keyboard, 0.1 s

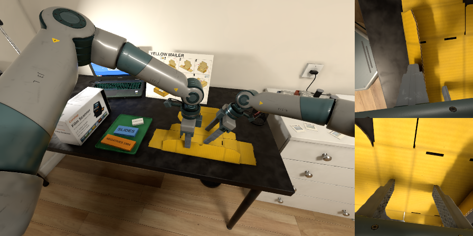R 148 540 513, -47 88 10, -21 0 -98, 78. L 44 502 420, -1 100 -1, 20 1 98, 0. Base. Head 12 40. Camera 559, 0 64 77, 100 0 0

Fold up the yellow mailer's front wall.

L> d1 f7 w3
